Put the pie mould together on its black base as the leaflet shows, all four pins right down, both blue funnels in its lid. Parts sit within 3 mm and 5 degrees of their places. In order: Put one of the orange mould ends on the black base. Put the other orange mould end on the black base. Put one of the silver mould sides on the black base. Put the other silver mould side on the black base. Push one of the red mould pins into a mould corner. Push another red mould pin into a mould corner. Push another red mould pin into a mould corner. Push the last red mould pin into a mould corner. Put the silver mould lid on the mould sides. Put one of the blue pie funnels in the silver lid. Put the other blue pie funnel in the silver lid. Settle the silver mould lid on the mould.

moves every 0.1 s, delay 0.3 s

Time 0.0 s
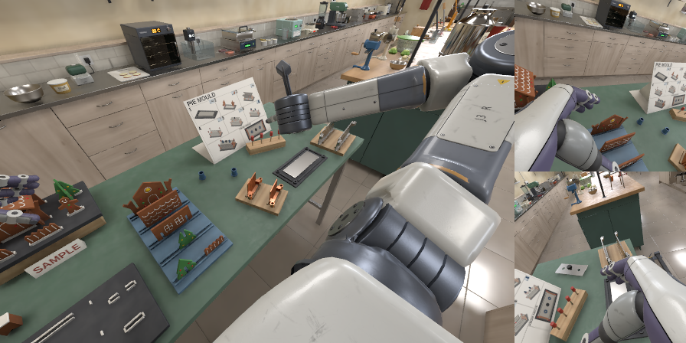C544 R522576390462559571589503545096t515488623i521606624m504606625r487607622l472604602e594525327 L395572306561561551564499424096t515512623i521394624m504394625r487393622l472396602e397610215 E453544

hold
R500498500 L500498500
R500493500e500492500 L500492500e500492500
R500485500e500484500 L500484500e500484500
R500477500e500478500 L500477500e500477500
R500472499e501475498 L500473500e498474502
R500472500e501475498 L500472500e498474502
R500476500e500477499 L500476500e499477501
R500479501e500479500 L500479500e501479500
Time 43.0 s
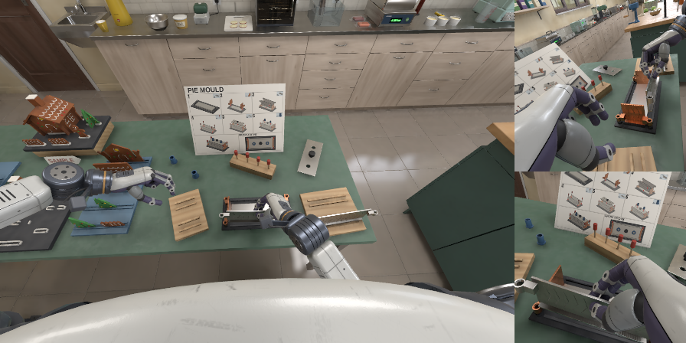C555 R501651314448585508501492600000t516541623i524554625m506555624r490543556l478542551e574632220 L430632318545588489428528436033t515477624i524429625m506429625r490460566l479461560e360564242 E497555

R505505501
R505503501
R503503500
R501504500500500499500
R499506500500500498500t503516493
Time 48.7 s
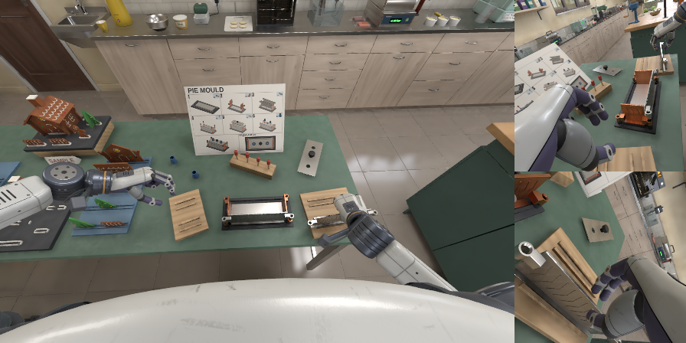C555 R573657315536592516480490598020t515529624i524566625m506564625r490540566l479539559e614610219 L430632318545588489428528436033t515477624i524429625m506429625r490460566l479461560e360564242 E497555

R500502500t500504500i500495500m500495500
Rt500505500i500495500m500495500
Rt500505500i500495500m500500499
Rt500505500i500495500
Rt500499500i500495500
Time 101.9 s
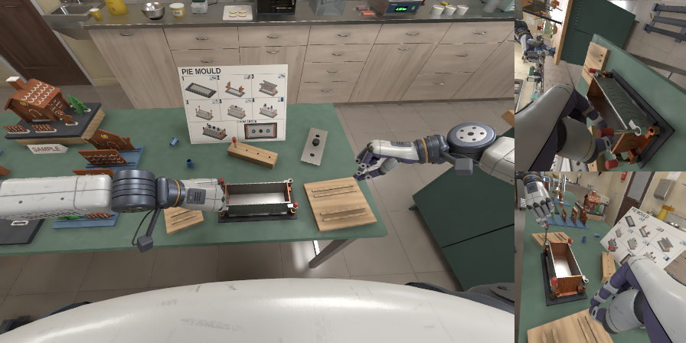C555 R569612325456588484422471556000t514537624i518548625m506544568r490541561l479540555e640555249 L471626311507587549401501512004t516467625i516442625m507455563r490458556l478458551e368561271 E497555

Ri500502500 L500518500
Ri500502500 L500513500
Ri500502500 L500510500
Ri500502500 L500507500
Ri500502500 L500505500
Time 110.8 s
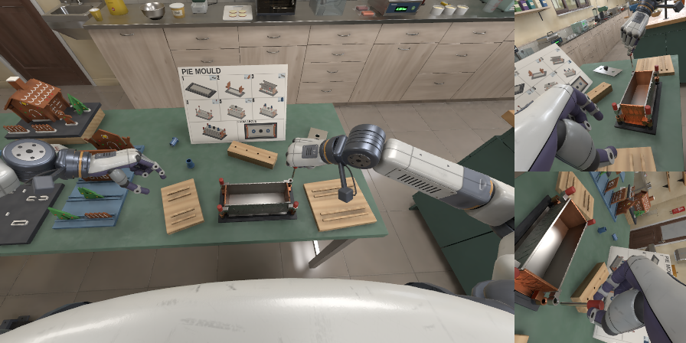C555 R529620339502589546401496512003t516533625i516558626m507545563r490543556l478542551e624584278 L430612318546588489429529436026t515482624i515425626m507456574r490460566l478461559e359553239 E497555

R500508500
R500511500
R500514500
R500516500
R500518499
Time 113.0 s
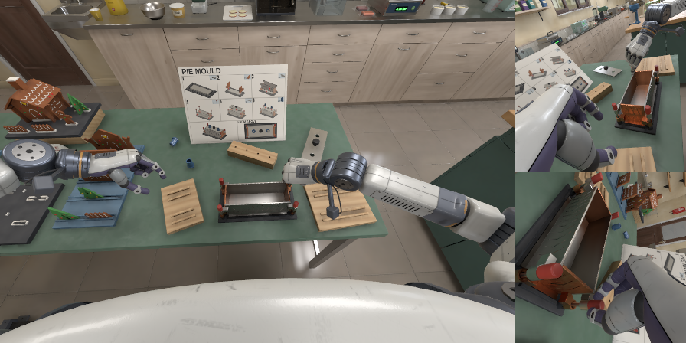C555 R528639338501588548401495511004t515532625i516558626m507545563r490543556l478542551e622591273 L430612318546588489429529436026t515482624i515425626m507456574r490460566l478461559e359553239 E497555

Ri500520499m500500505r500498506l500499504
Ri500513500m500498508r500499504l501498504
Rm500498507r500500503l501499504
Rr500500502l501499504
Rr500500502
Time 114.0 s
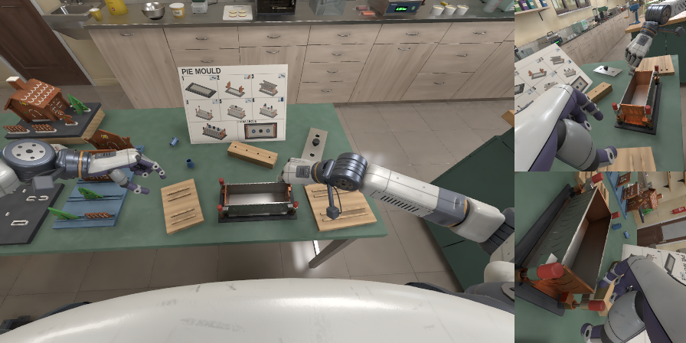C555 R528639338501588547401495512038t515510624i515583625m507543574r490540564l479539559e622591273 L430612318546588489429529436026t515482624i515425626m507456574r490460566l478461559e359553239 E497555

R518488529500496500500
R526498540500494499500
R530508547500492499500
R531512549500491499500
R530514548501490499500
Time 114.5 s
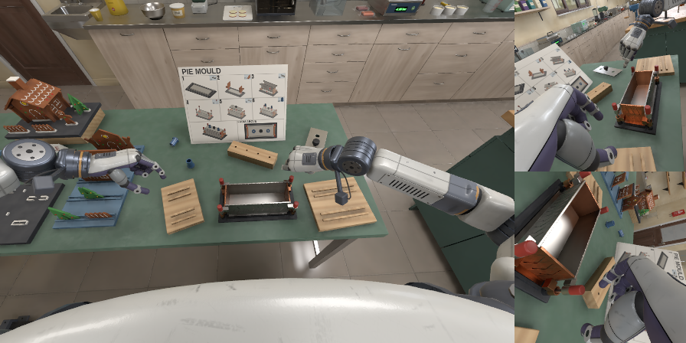C555 R533632346500588548400495508038t515510624i515583625m507543574r490540566l479539559e624586276 L430612318546588489429529436026t515482624i515425626m507456574r490460566l478461559e359553239 E497555

R530514547501490499500
R529514547501490499500
R530515548501490498500
R529514546501491498500
R527513542501493499500
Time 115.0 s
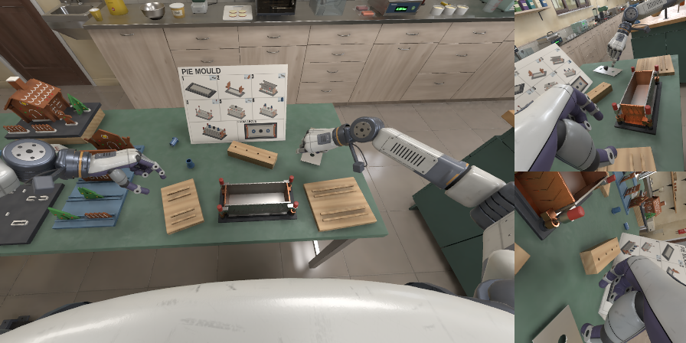C555 R547638368495588547400497494038t515510624i515583625m507543574r490540566l479539559e620585283 L430612318546588489429529436026t515482624i515425626m507456574r490460566l478461559e359553239 E497555

R523511536501495499500
R517509526500496499500
R511505516
R506502507
hold
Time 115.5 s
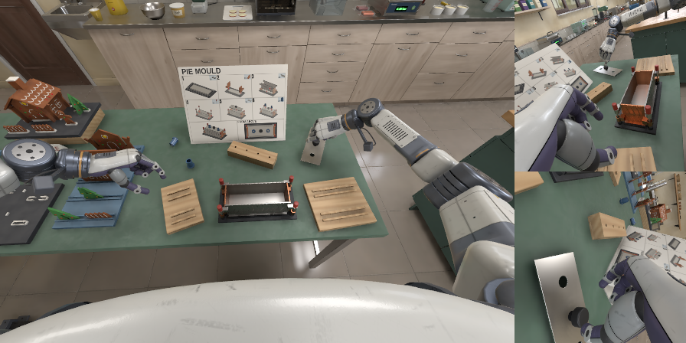C555 R561645391489587547402499479038t515510624i515583625m507543574r490540566l479539559e605588297 L430612318546588489429529436026t515482624i515425626m507456574r490460566l478461559e359553239 E497555

R501500500501500499500
hold
hold
R500506501t500506501i500495500
R500511501
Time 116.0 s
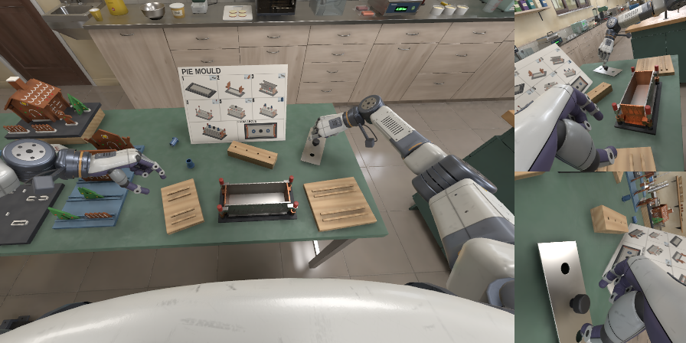C555 R563646394489587547403499478038t515510624i515583625m507543574r490540566l479539559e600588301 L430612318546588489429529436026t515482624i515425626m507456574r490460566l478461559e359553239 E497555

R500515501i500495500
R500514500t499503500i500495500
R500511500t499503500i500495500
R500507500t500504500i500495500
R500503500t500504500i500495500
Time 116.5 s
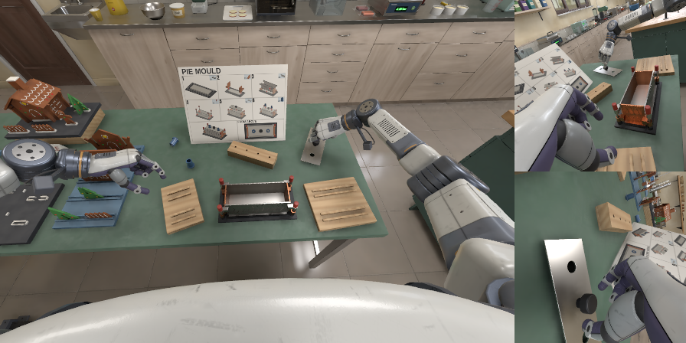C555 R563650394489587547403500478029t515516625i515578626m507543574r490540566l479539559e598589302 L430612318546588489429529436026t515482624i515425626m507456574r490460566l478461559e359553239 E497555

Rt500505500i500495500
Rt500505500i500494500
Rt500506500i500494500
Rt500506500i500494500
Rt500506500i500499500
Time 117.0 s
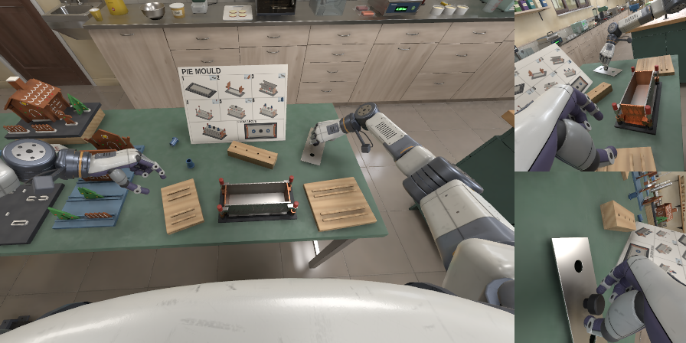C555 R563653394489587547403500478020t515522625i515570626m507543574r490540566l479539559e597590302 L430612318546588489429529436026t515482624i515425626m507456574r490460566l478461559e359553239 E497555

Rt500502499i500497499
R500501501t501510497i502488497m500500498r500500499l500501499
Rt501518494i503479493m500500497r500500497l500500498
R500499500t502523492i504475491m500500497l501500497
R500492500m500500497r500500497l501501497
R499483499i504477492m500500497r500500497l501501497
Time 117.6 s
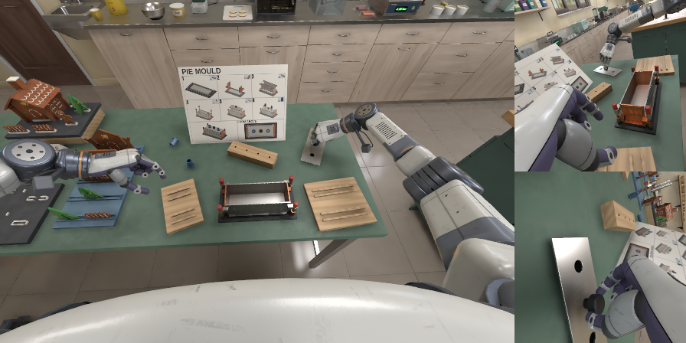C555 R563653394489587547403500478013t515527625i515567626m507543574r490540566l479539559e596590302 L430612318546588489429529436026t515482624i515425626m507456574r490460566l478461559e359553239 E497555

R496470497500503500500m500500497r500500497e520489493
R492461491500505499500m500500497r500500497l500500498e528486488
R484459482500509499500e534486481
R475462473500513500500m500500497r500501497l500500498
R468471466500516501500
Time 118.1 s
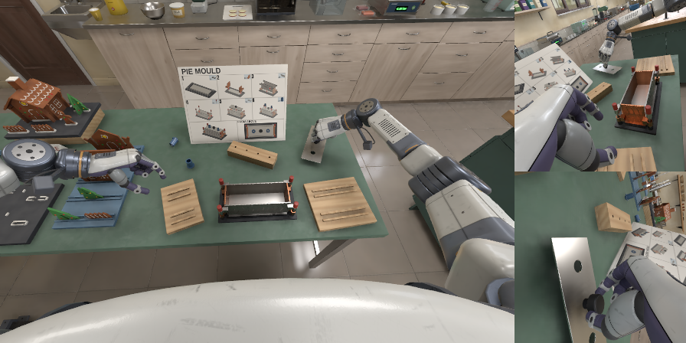C555 R562647394490588547402500479011t515528624i516565626m507544569r491540561l479540555e600588300 L430612318546588489429529436026t515482624i515425626m507456574r490460566l478461559e359553238 E497555

R463477463500518501500m500500497l500501498
R461485461500519500500m500501498r499501499
R462490463500519501500
R464493463500518501500
R465494465500518501500m500501499r500502499l500501500
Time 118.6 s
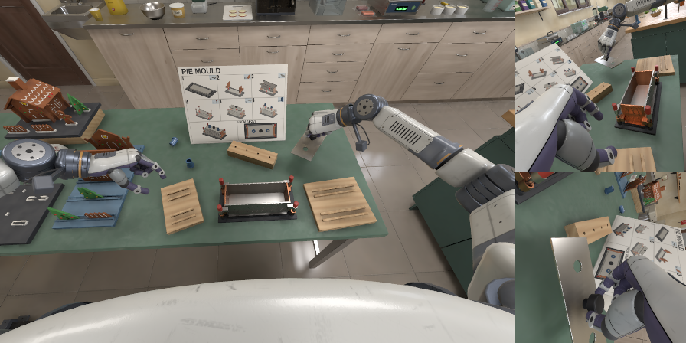C555 R551631381502588548400501502011t516528624i516565626m507544565r491541557l479540552e616582290 L430612318546588489429529436026t515482624i515425626m507456574r490460566l478461559e359553239 E497555

R465494465500519500500
R465494466500519500500
R467494467500519500500
R467494467500519501500
R465493465501520500500
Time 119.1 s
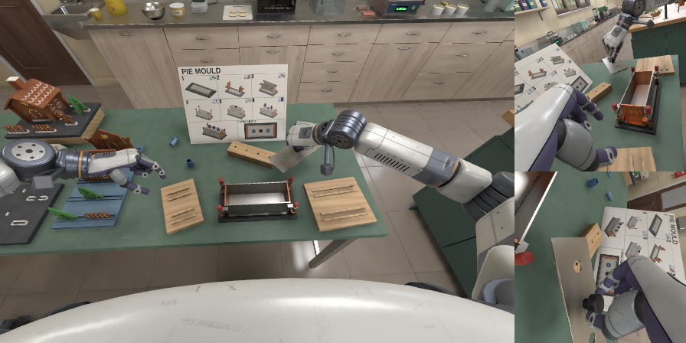C555 R533627362517588545406501533012t516528624i516565626m507545563r490543556l478542551e616585288 L430612318546588489429529436026t515482624i515425626m507456574r490460566l478461559e359553239 E497555

R464494464500519500500
R462495462500518500500
R462497461500517500500
R464499463500515499500
R468502467500513499500
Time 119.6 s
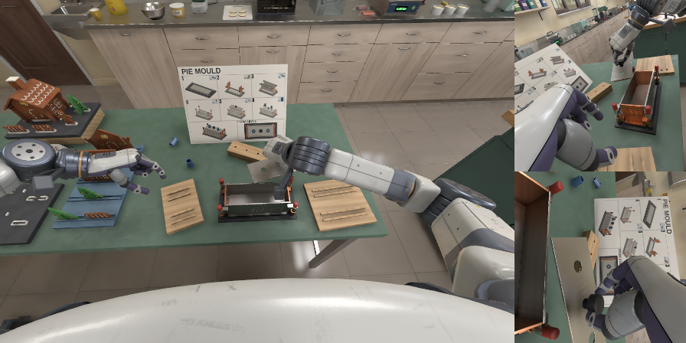C555 R516624344530588538422500562012t516528624i516565626m507545563r490543556l478542551e600598294 L430612318546588489429529436026t515482624i515425626m507456574r490460566l478461559e359553239 E497555

R477507477500509499500
R486509485500505500500
R495507493
Rt503522493
R500500500500500499500
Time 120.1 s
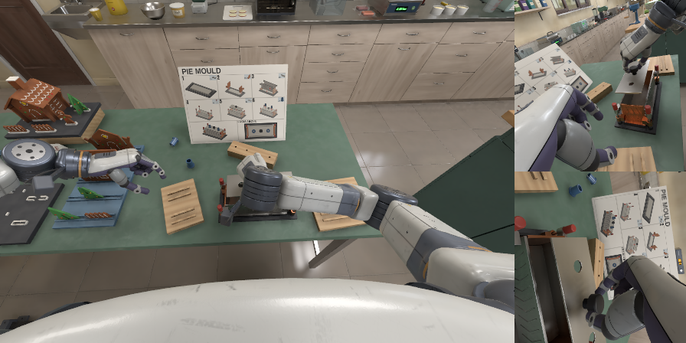C555 R501624328538588530438500579012t516528624i516565626m507545563r490543556l478542551e576609297 L430612318546588489429529436026t515482624i515425626m507456574r490460566l478461559e359553239 E497555

hold
hold
R499503498501498500500
R499507497502497499500
R500510498
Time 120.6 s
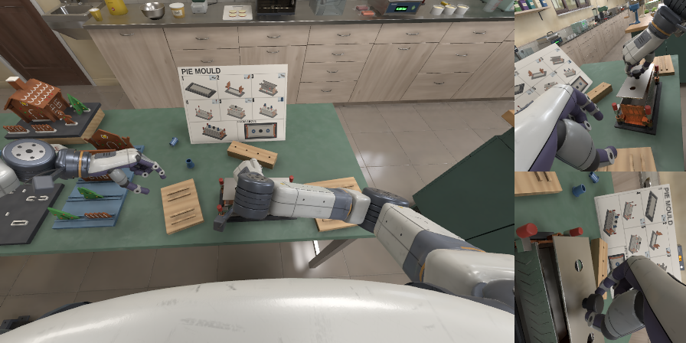C555 R499627326539587529441500581012t517528624i516565626m507545563r490543556l478542551e573610297 L430612318546588489429529436026t515482624i515425626m507456574r490460566l478461559e358553239 E497555

R500510500
R499509500
R499507499e503500499
R500506499e503499500
R500506500
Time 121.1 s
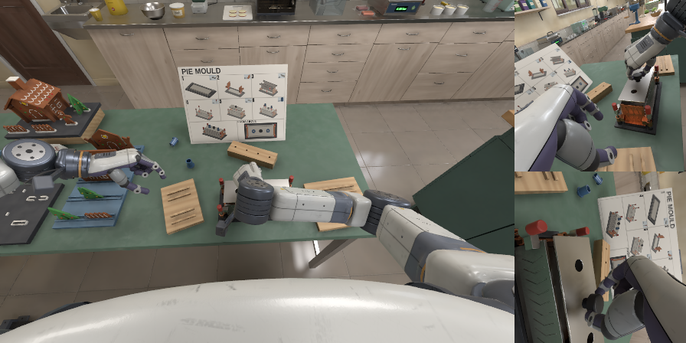C555 R499630325539586531439499579012t517528624i516565626m507545563r490543556l478542551e575611295 L430612318546588489429529436026t515482624i515425626m507456574r490460566l478461559e359553239 E497555

hold
hold
hold
R500501500t500512497i501488496 L500507510499495501500t500504500i500496500
R500500500t500501500i500500501 L500514519497490501500
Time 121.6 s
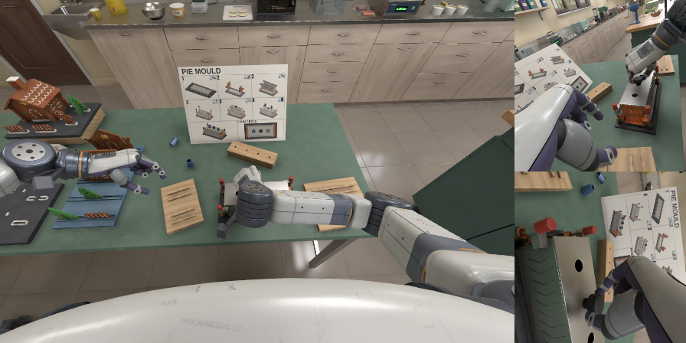C555 R498634325539586531439499579012t517528624i516565626m507545563r490543556l478542551e575611295 L430612318546588489429529436026t515482624i515425626m507456574r490460566l478461559e359553239 E497555

R501493500t500498500i500502500 L501518526496485501500
R503484501t501496500i501504500 L501519528495482501500
R513476503t500490500i501509499m500499503r500499502l500499501 L501519527495481501500e502500518
R526474505t499484500i500516500m500499506r500497503l500500503 L500518524495481501500e503498519
R542477509t499488500i499512500r500499505l500499503 L501516523496481501500
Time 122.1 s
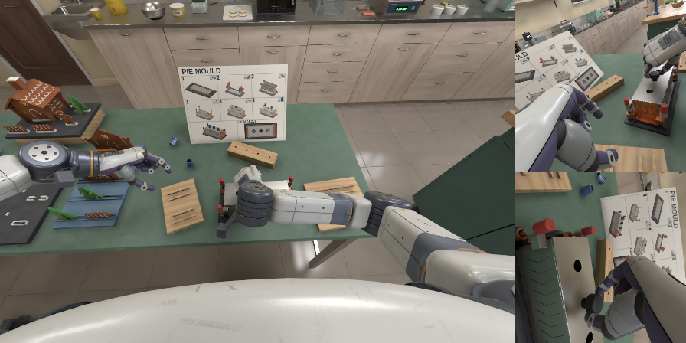C555 R499633325539586531439499579015t517527624i516567626m507545563r490543556l478542551e575611295 L430617324546588491437526427031t515485624i515421626m507456574r490460566l478461559e359554243 E497555

R552482510t499493500m499500506r500499503l501498506 L501515522496481500500
R554486510m499500505r500500502 L501514520496482500500
R548490509m500499505r500500502l500500503e551479484 L501513518496484500500e507486525
R542492509i499500500r500500502l500500502 L501511515496487499500e506488523
R534493508r500500502 L501509512496490499500
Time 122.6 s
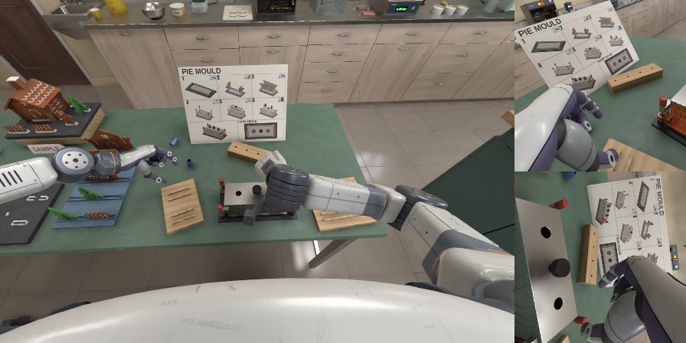C555 R514622328539586531439499579037t516511625i516582626m506544569r490541561l478540555e589605295 L431626337547588499464518409032t515485624i515421626m507456574r490460566l478461559e361553252 E497555

R529494506r500500502 L499508511497490499500
R526495505r500500502 L499506511498490500500
R528495505r500500502 L497508511498489500500
R538493507 L498510516498486499500e502530499
R550491511r500499501 L499514520497483498500e505530505
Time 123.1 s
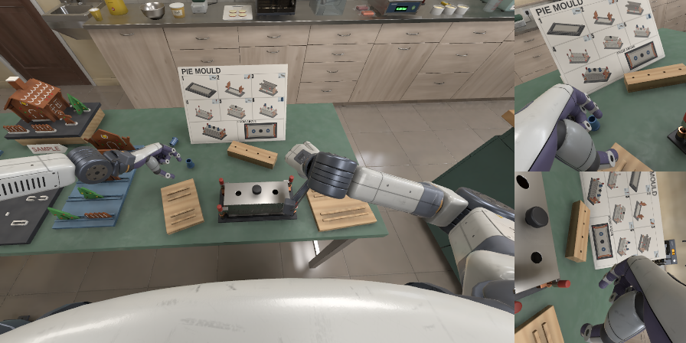C555 R534617332539586531439499579037t515510625i515583626m506543574r490541564l478539559e610596287 L432631344548588503484512402032t515485624i515421626m507456574r490460566l478461559e364549262 E497555

R559490513 L500517524496480498500e507529509
R559490512 L501516525496481497500e510526514
R557490511 L501518526496481497500
R554490511 L500519527496481497500
R544492509 L500517525497484498500
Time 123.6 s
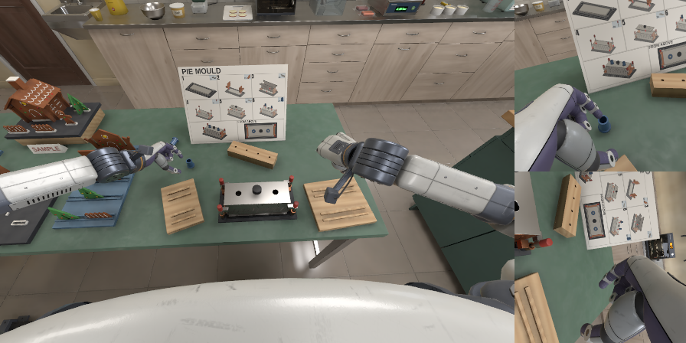C555 R558613337539586531439499579037t515510625i515583626m506543574r490540566l478539559e628581272 L431638354548587512513506401032t515485624i515421626m507456574r490460566l478461559e365564263 E497555

R534494507 L501514520498489498500
R519497504 L501509512499494499500
hold
hold
hold
